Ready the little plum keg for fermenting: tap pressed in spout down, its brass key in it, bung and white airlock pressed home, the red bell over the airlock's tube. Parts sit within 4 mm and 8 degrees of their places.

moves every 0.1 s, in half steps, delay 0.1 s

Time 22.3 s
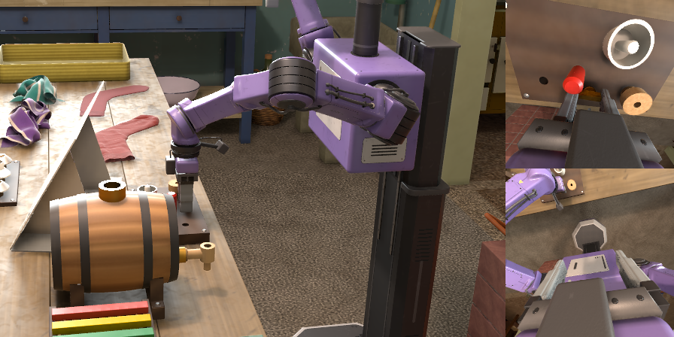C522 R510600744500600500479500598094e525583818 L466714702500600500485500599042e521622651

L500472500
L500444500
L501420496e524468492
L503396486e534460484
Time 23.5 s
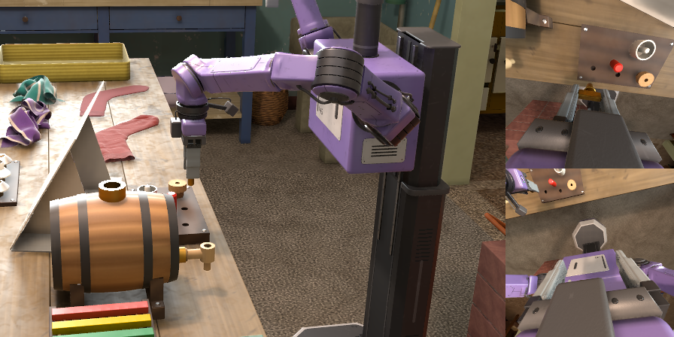C522 R510600744500600500479500598094e525583818 L471683673500600500483500598042e544613633

L525508370
L525508370500498500500e563538447
L525510368e558542452
L523508368498496500500e555544458
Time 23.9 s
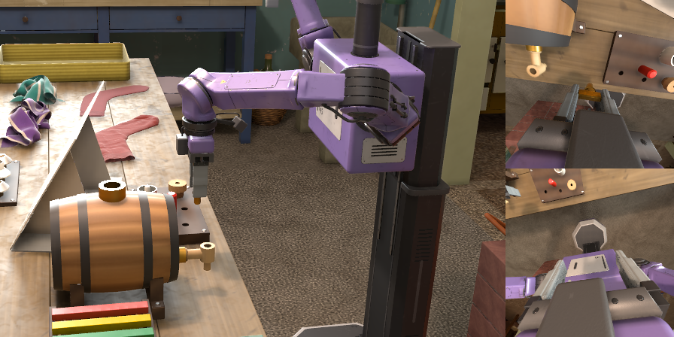C522 R510600744500600500479500598094e525583818 L475684654499600501482499598042e552617626

L523508368e552540465
L521510378e544538472
L521516392
L515520421
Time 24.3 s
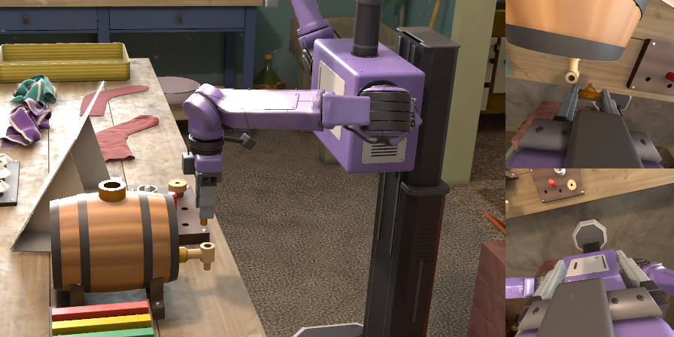C522 R510600744500600500479500598094e525583818 L480686632500600500481500598042e562624619

L509522453
L504516478
L503508494500498500500
L502500500500498500500
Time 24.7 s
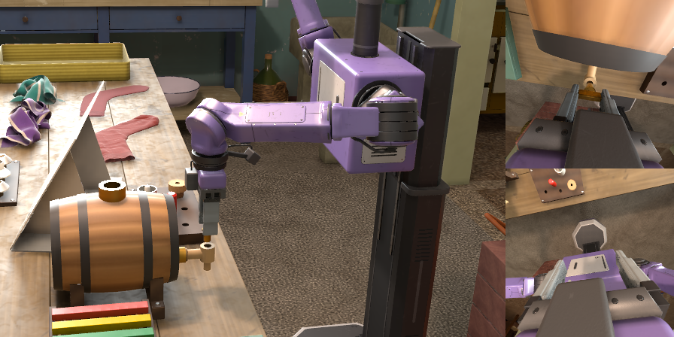C522 R510600744500600500479500598094e525583818 L482689623500600500480500598042e565628617

hold
hold
L500506502500498500500
L502512502500496502500
L502520502
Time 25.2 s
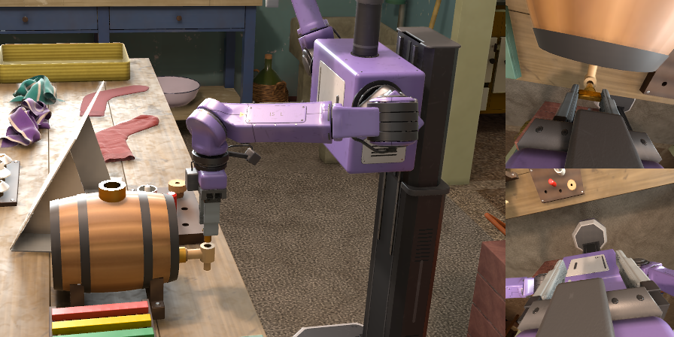C522 R510600744500600500479500598094e525583818 L482689623500600500479500598042e565628617

L502522500
L500528500
L500532500
L500536500
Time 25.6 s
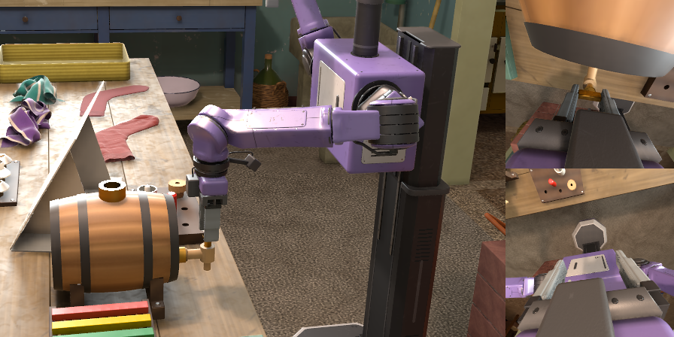C522 R510600744500600500479500598094e525583818 L482694624499600500478500598042e565629616

L502536500
L502528500
hold
hold
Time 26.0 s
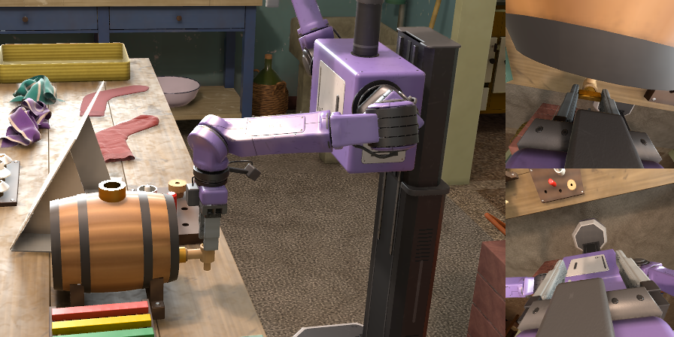C522 R510600744500600500479500598094e525583818 L482698624498600499478500598042e565630616

hold
L502506500
L502502500500500498517
L502500500
hold
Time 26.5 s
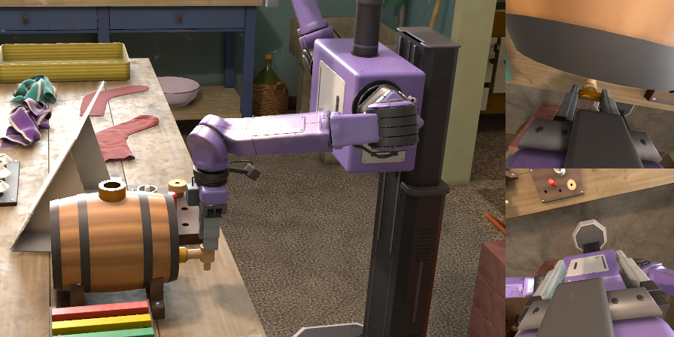C522 R510600744500600500479500598094e525583818 L482698624499600499478500598042e565630616

hold
L500496500
L496486499
L494472499
